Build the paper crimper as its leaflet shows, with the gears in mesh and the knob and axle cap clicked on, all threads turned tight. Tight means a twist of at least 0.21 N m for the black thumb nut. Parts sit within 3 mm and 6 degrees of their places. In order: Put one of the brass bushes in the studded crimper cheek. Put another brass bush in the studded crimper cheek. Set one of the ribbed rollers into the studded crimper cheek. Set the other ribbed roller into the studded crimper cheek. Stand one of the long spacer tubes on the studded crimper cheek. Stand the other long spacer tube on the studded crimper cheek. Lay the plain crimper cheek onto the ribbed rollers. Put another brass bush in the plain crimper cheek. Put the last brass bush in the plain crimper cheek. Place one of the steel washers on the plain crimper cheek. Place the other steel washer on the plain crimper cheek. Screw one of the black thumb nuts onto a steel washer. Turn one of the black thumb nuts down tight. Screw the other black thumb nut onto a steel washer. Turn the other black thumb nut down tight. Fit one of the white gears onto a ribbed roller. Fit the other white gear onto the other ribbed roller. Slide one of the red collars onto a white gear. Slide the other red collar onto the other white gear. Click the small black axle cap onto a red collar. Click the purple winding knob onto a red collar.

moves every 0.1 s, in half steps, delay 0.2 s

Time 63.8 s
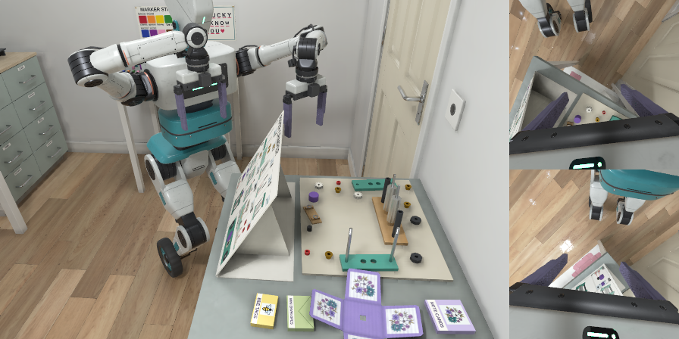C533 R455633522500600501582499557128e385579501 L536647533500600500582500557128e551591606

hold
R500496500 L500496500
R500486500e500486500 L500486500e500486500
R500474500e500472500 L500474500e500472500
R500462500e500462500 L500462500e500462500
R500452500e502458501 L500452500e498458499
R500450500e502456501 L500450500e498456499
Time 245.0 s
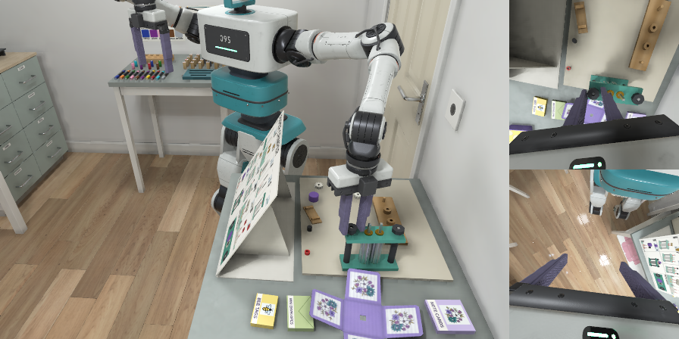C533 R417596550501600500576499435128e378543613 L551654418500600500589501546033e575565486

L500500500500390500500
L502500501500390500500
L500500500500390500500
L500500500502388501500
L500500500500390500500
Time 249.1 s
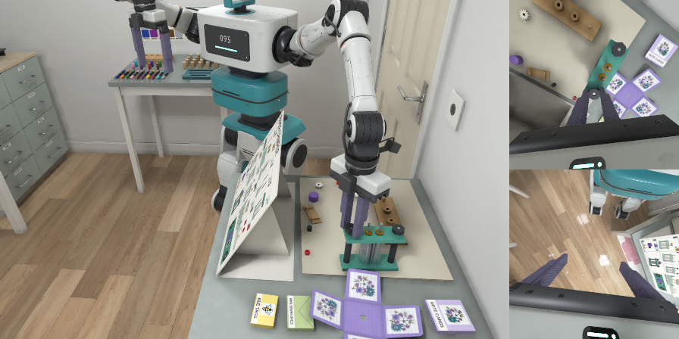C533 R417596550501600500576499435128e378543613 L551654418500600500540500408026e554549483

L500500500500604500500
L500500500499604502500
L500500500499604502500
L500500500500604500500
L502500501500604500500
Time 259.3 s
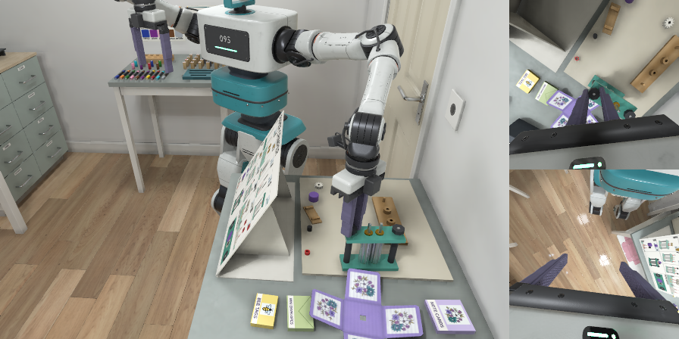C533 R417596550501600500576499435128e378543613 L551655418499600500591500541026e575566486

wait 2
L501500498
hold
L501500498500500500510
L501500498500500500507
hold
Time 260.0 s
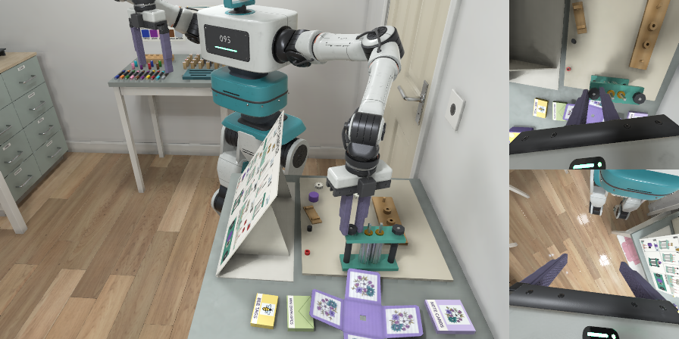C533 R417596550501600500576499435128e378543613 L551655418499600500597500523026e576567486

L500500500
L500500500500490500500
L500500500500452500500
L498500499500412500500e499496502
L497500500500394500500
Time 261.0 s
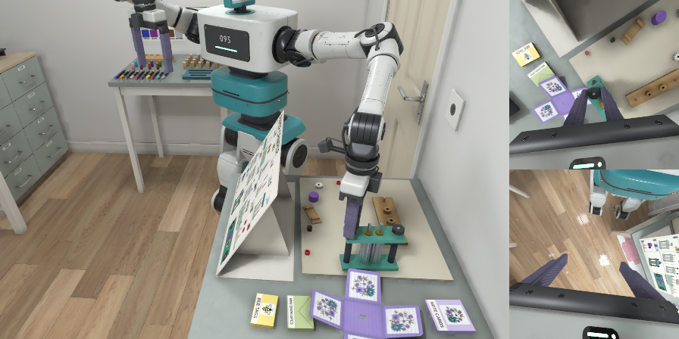C533 R417596550501600500576499435128e378543613 L551655418500600500527500596033e574564486

L500500500500390500500e496492502
L500500500500390500500
L500500500500390500500
L500500500500390500500
L500500500500390500500
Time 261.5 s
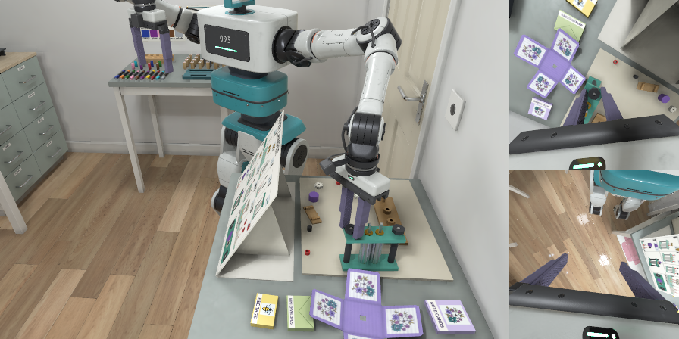C533 R417596550501600500576499435128e378543613 L551655418500600500424500565033e571561485

L500500500500390500500
L500498500500390500500
L500498500500390500500
L500500500500390500500
L500500500500390500500
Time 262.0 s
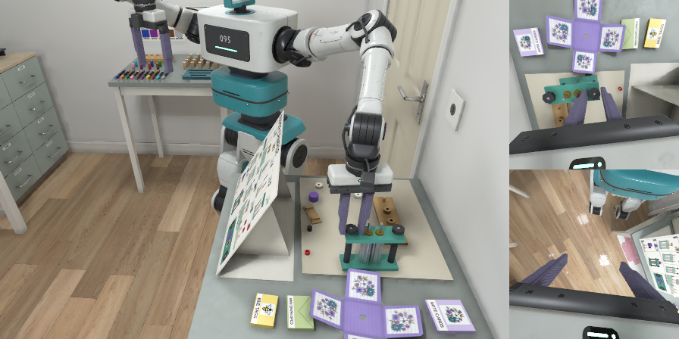C533 R417596550501600500576500435128e378543613 L551655418499600500403500477033e567556485

L500500500500390500500
L500500500501390498500
L500500500501390498500
L500500500500390500500
L500500500500390500500
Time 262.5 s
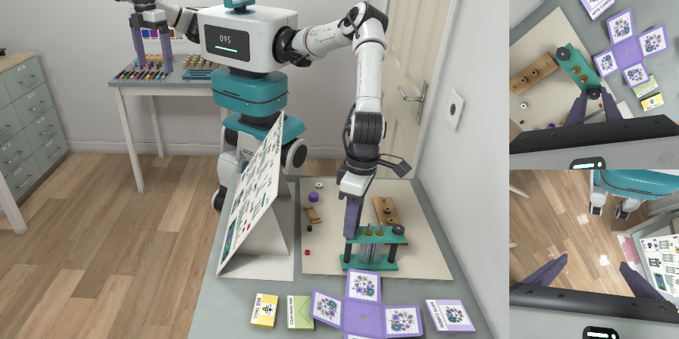C533 R417596550501600500576500435128e378543613 L551655418500600500481500402033e560552483

L502500501500390500500
L500500500500390500500
L500500500502396501500
L500500500502426501500
L500500500500458500500
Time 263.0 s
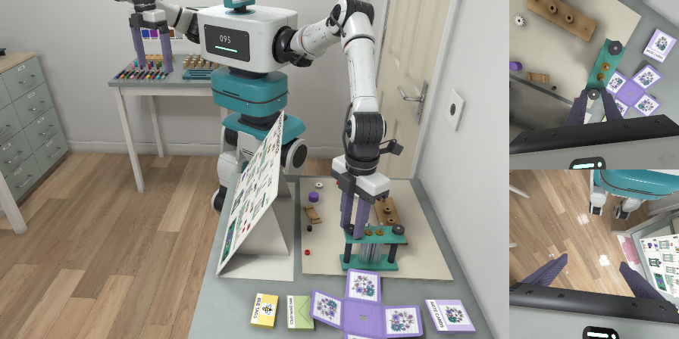C533 R417596550501600500576500435128e378543613 L551655418500600500574500432033e551549482

L500500500500482500500
hold
hold
L500500500500502500489
hold
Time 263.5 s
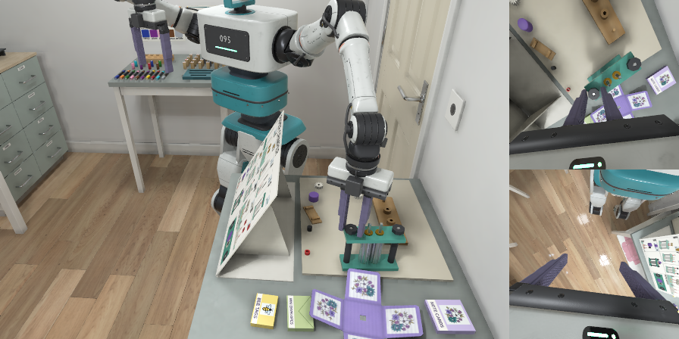C533 R417596550501600500576499435128e378543613 L551655418499600500585501448033e550548482

hold
hold
hold
hold
L500500500500506500500
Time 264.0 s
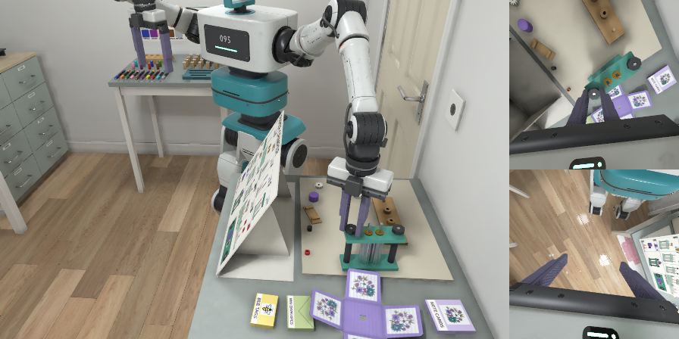C533 R417596550501600500576499435128e378543613 L551655418499600500585501448026e550548482

L500500500498542499500
L500500500498582499500
L500500500500602500500
L500500500500604500500
L500500500500604500500
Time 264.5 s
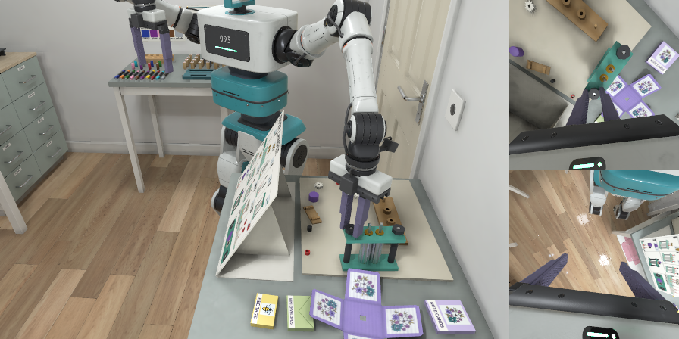C533 R417596550501600500576499435128e378543613 L551655418500600500549500413026e554550483

L500500500500604500500
L500500500500604500500
L500500500500604500500
L500500500499604502500
L500500500499604502500
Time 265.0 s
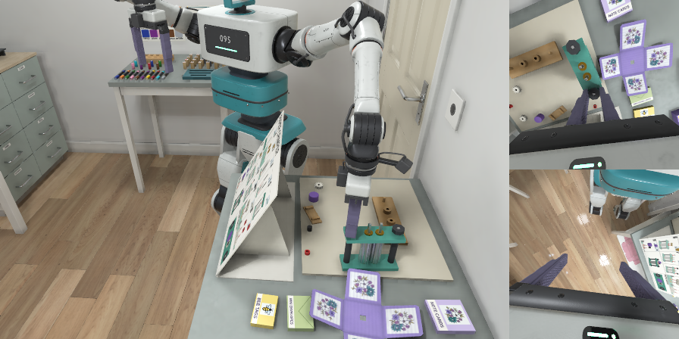C533 R417596550501600500576499435128e378543613 L551655418500600500454500411026e562553484

L500500500499604502500
L500500500499604502500
L500500500499604502500
L500500500499604502500
L500500500499604502500
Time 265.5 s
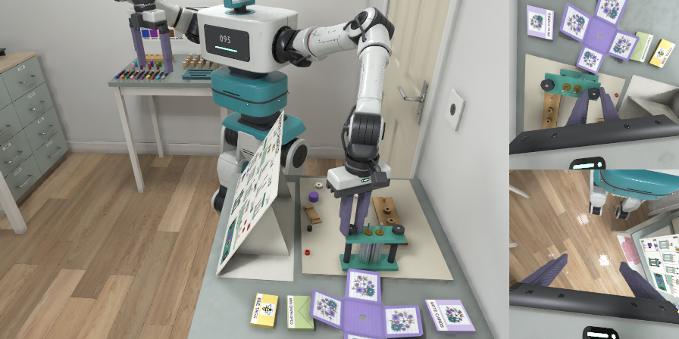C533 R417596550501600500576499435128e378543613 L551655418500600500401500489026e568557485

L500500500500604500500
L500500500500604500500
L502500501500604500500
L502500501500604500500
L500500500500604500500
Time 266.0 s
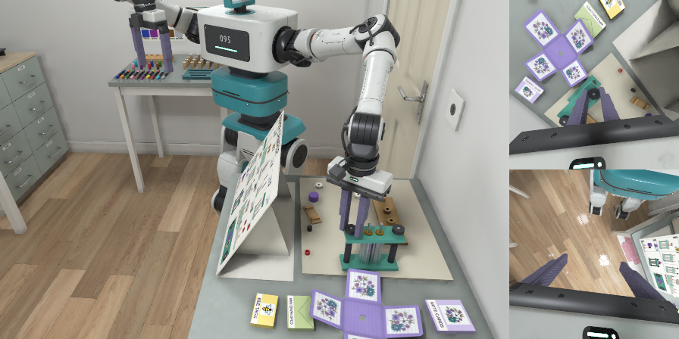C533 R417596550501600500576499435128e378543613 L551655418500600500443500582026e572561485

L500500500500604500500
L500500500500604500500
L502500501500604500500
L502500501500606500500
L500500500500606500500
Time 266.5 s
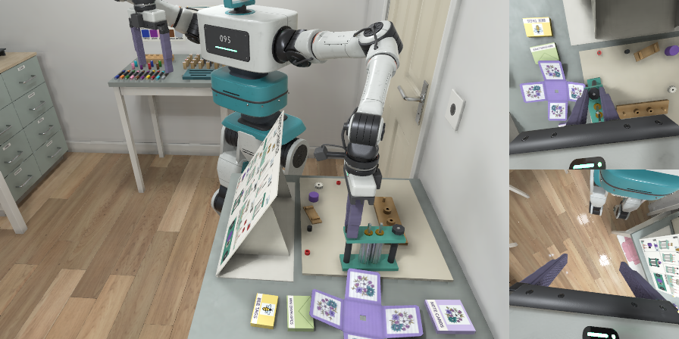C533 R417596550501600500576499435128e378543613 L551655418500600500536500593026e574565486

L500500500500604500500
L500500500500604500500
L500500500500596500500
L502500501500560500500
L500500500500522500500
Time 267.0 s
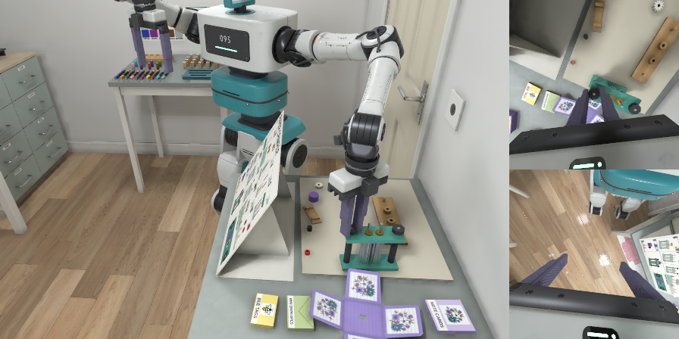C533 R417596550501600500576499435128e378543613 L551655418500600500594500533026e576567486

hold
hold
L500500500500500500510
L500500500500500500507
hold
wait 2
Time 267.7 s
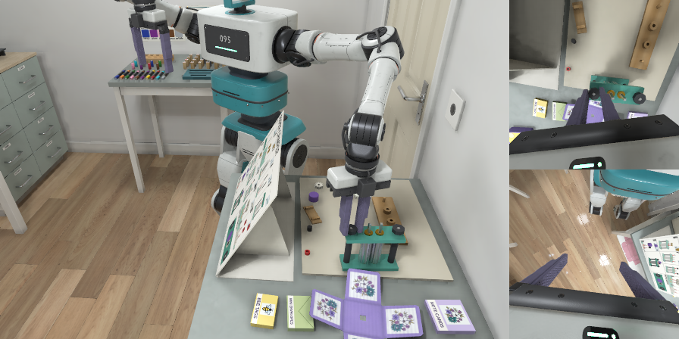C533 R417596550501600500576499435128e378543613 L551655418500600500597500523033e576567486

hold
L500500500500492500500
L500500500500454500500
L500500500500412500500e500498500
L500500500500394500500
L502500501500390500500
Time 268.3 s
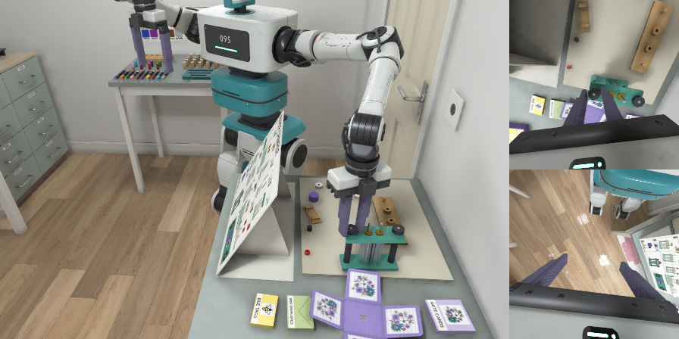C533 R417596550501600500576499435128e378543613 L551655418500600500584500554033e575567486

L500498500500390500500
L500500500500390500500
L501500498500390500500
L500500500500390500500
L500500500500390500500
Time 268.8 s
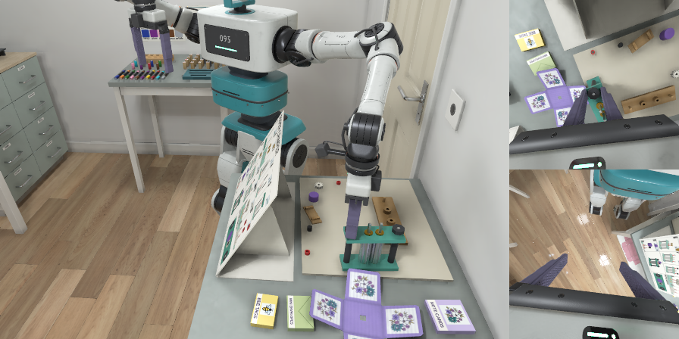C533 R417596550501600500576499435128e378543613 L551655418500600500496500600033e573564485

L498500499499390502500
L500500500500390500500
L500500500500390500500
L500500500500390500500e490488500
L500500500500390500500
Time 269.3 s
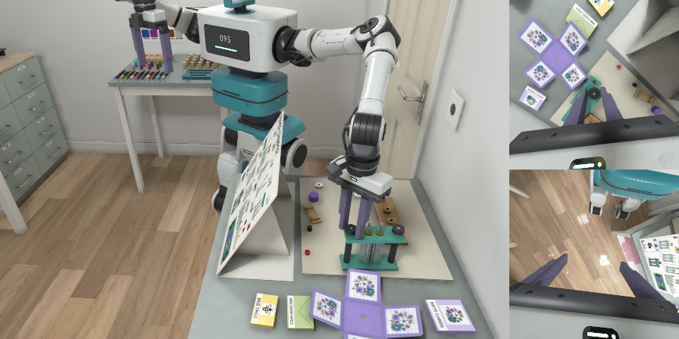C533 R417596550501600500576499435128e378543613 L551655418500600500412500548033e570560485

L500500500500390500500
L500500500500390500500
L500500500500390500500
L500500500500390500500
L500500500500390500500
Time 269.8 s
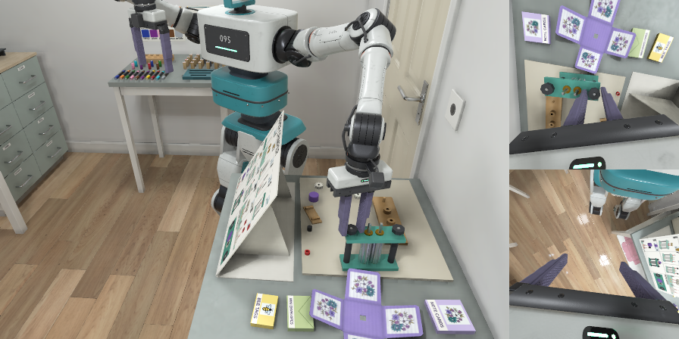C533 R417596550501600500576499435128e378543613 L551655418500600500414500448033e566556484

L499500502500390500500
L500500500500390500500
L500500500502390501500
L500500500502390501500
L500500500501390498500
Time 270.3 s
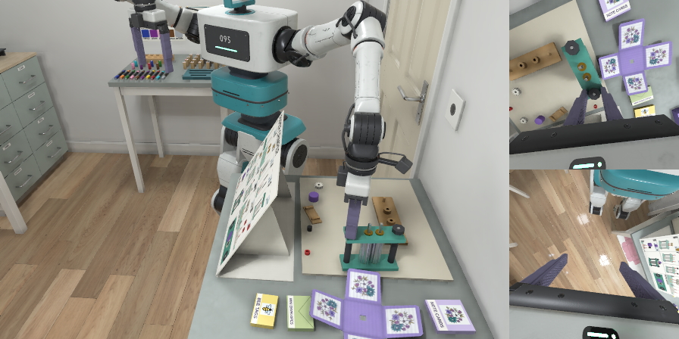C533 R417596550501600500576500435128e378543613 L551655418500600499491499400033e559551483

L500500500501390498500
L498498499500396500500
L500500500500424500500
L500500500500458500483
L500500500500484500500
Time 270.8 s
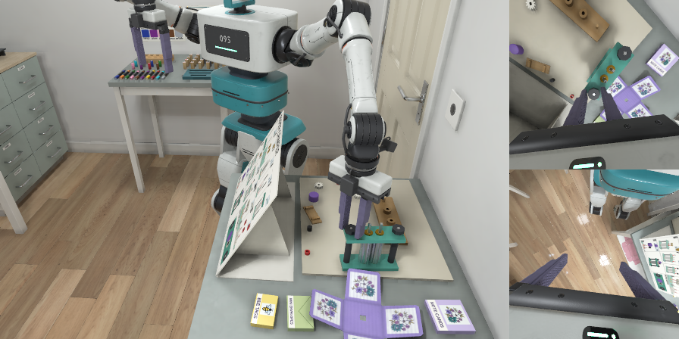C533 R417596550501600500576500435128e378543613 L551655418500600500581500442033e550549482

L502500501500496500500
hold
hold
hold
L500500500500508500500
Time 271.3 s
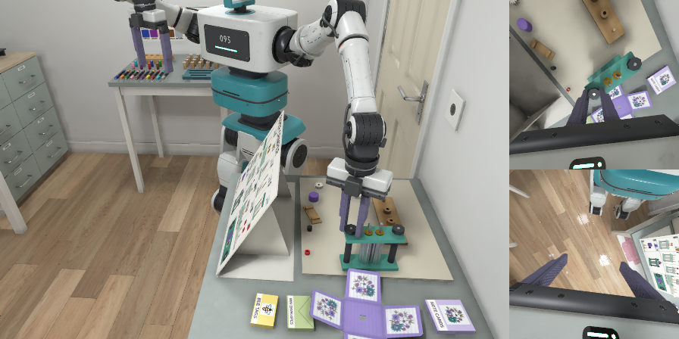C533 R417596550501600500576499435128e378543613 L551655418500600500585500448026e550548482

L500500500500542500500
L500500500500578500500
L500500500500596500500
L500500500500600500500
L500500500500600500500
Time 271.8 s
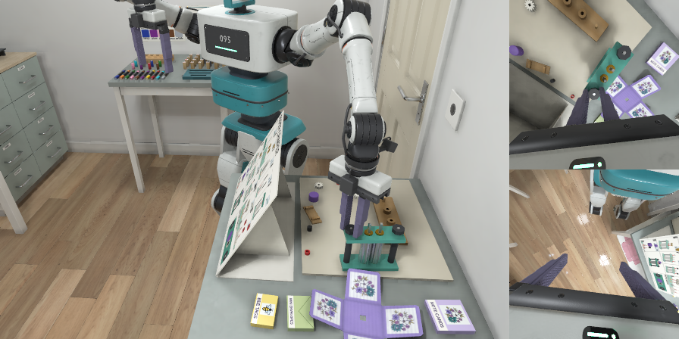C533 R417596550501600500576499435128e378543613 L551655418500600500542500409026e554550483

L500500500500600500500
L500500500500600500500
L500500500500600500500
L500500500500600500500
L500500500500600500500
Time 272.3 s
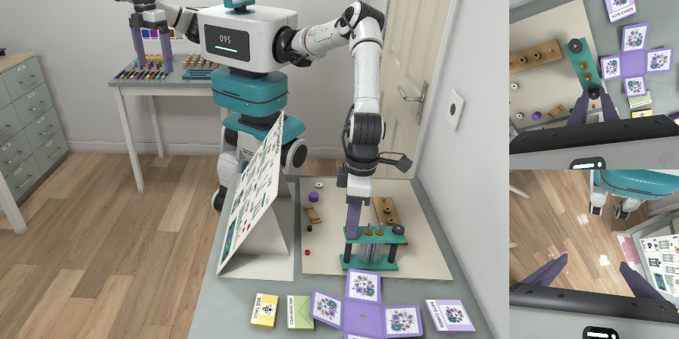C533 R417596550501600500576499435128e378543613 L551655418500600500460500408026e561553484

L500500500500600500500
L500500500500600500500
L500500500500600500500
L500500500500600500500
L500502500500596500500
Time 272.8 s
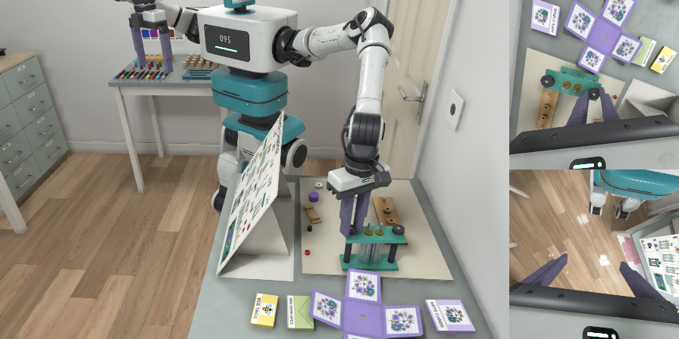C533 R417596550501600500576499435128e378543613 L551655418500600500402500479026e567557484

L500504500500594500500
L502506501500594500500
L502508501500592500500
L502510501500592500500
L502512501500586500500
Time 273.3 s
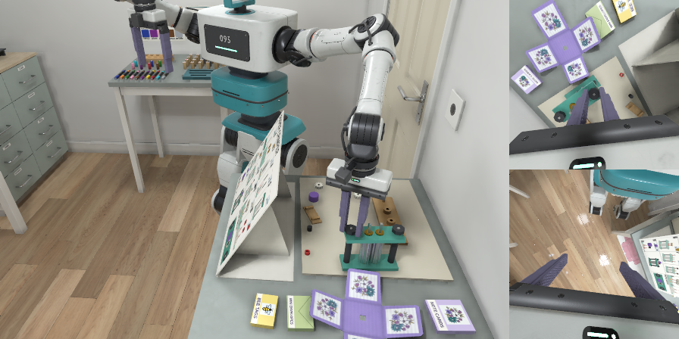C533 R417596550501600500576499435128e378543613 L551655418500600500428500569026e571561485

L502512501500554500500
hold
hold
hold
L502512501500526500500
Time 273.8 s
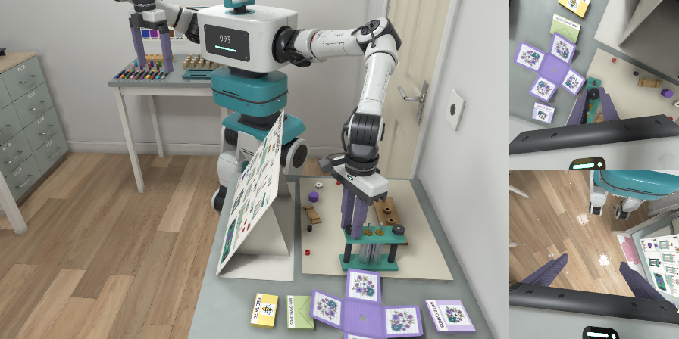C533 R417596550501600500576499435128e378543613 L551655418500600500454500589026e572563485

L502512501500554500500
L502512501500564500500
L502512501500564500500
L502512501500564500500
L503512500500560500500
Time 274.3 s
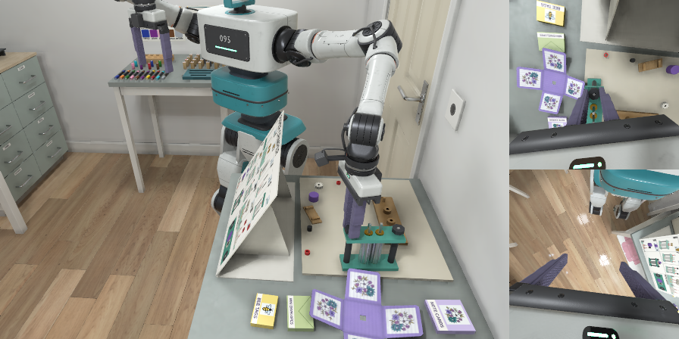C533 R417596550501600500576499435128e378543613 L551655418500600500497500600026e574564485

L503512500500538500500
hold
hold
L502512501500526500500
L502512501500552500500
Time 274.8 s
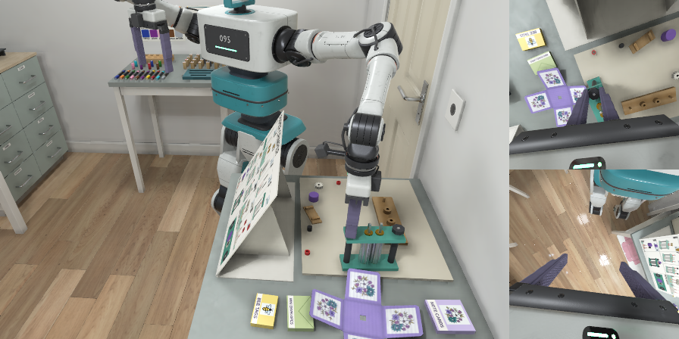C533 R417596550501600500576499435128e378543613 L551655418500600500528500596026e574565485

L502512501500562500500
L503510500500564500500
L501510498500564500500
L501510498500560500500
L501510498500540500500
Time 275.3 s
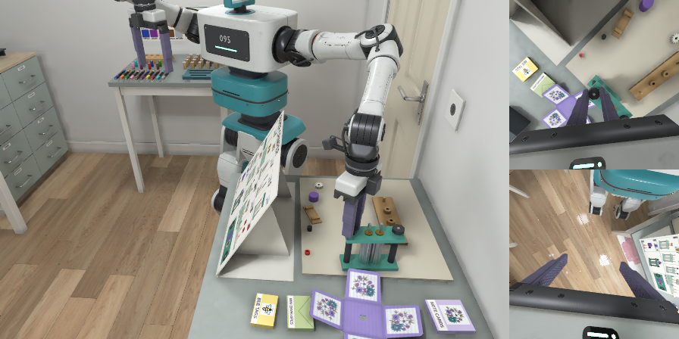C533 R417596550501600500576499435128e378543613 L551655418500600500575500566026e575566486

hold
hold
hold
L502506501
L502502501500502500510
hold
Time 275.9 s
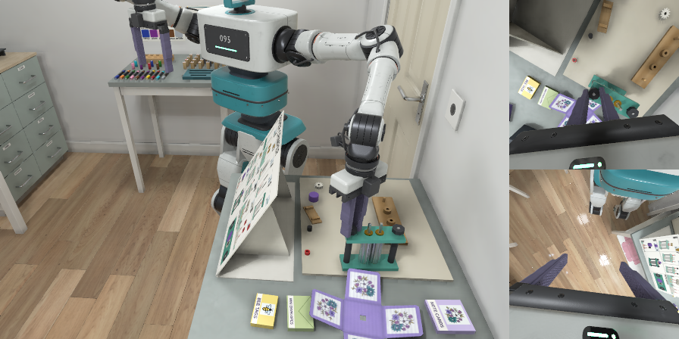C533 R417596550501600500576499435128e378543613 L551655418500600500582500557026e575567486

hold
hold
L500496500
L500482503
L500466510e518500512
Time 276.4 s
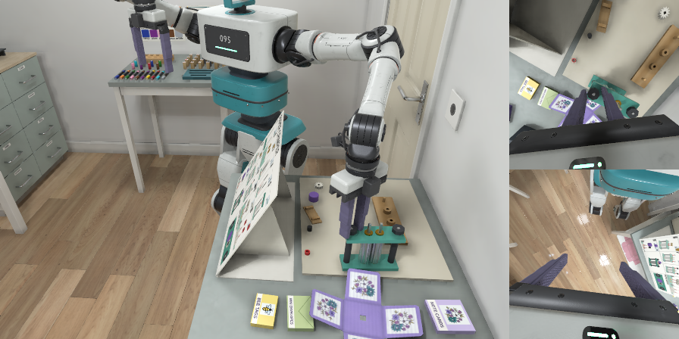C533 R417596550501600500576499435128e378543613 L551655418500600500583500556036e576567486

L502464530500496500500
L507472549500494500500
L506486556500494500500e564570541
L503500557503494500500e551630533
L500506554503494500500e524652524
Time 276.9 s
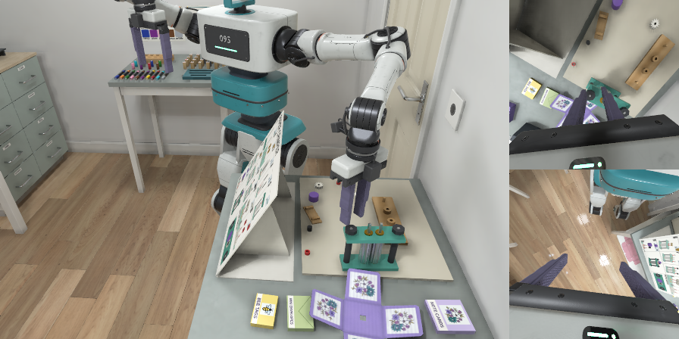C533 R417596550501600500576499435128e378543613 L552647427499600499581501559036e588575494

L502508555501494498504e510620526
L510514574501492498500e518590545
L512520594501488498500e527570560
L516526602501486498500e533550570
L513530602503488500500e537532576
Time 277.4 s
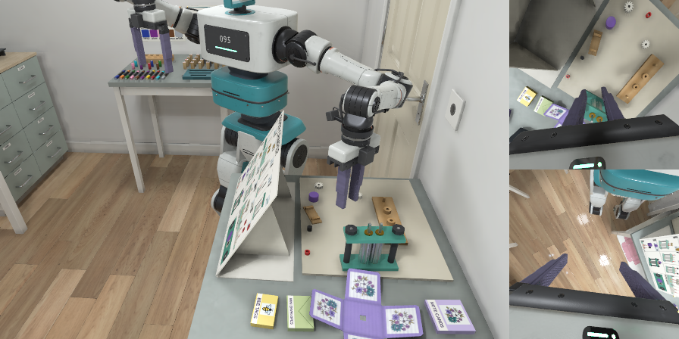C533 R417596550501600500576499435128e378543613 L553650445499600499576502565036e594606505

L510532603504488498500e537518578
L510534603504488498500e537504581
L510536600503488500500e531510586
L510538600503490500500
L509538594503490500500
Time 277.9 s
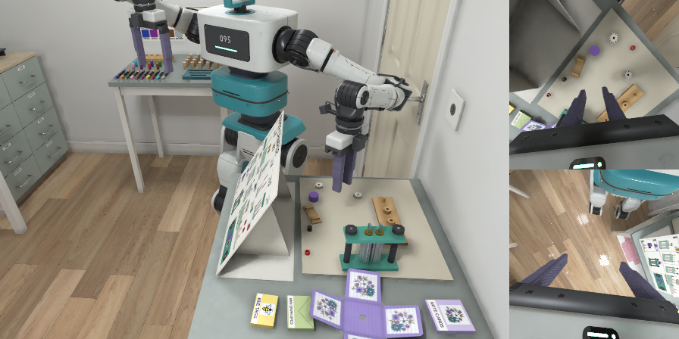C533 R417596550501600500576499435128e378543613 L555658469500600499569501572040e603613527

L508534583503490500500
L506526563502492501500
L503518544
L502510522503498500500
L500506510
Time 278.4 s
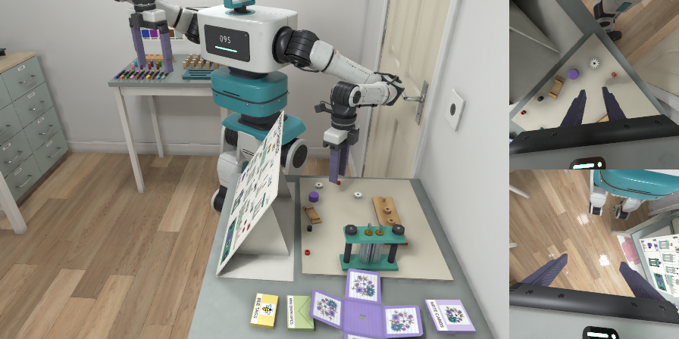C533 R417596550501600500576499435128e378543613 L557666491500600499563501578040e604619548

L500502503
hold
hold
hold
B497500496
B487500483
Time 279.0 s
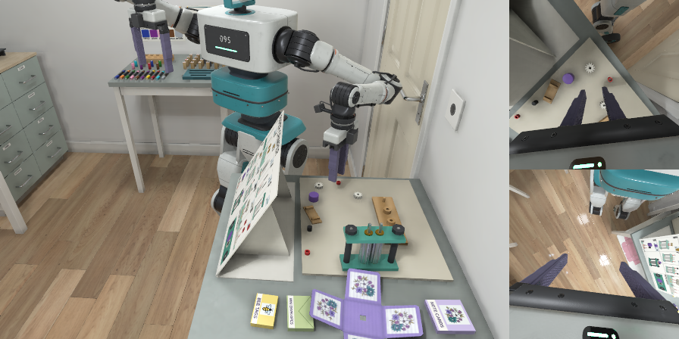C533 R417596550501600500576499435128e378543613 L557667493500600500562500578040e604619549

B474501465
R502498507 L500498503 B464502450
B459502444
B461501448
B470501460
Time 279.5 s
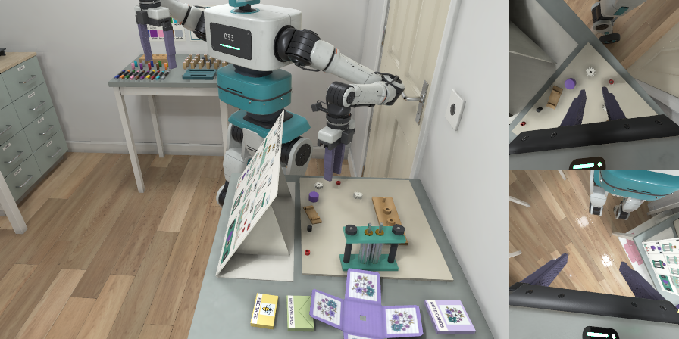C533 R420596568501600500568499427128e391543639 L553667495500600500571500571040e606619545

B485501478
L499502497
R496502494 L499502497
hold
hold
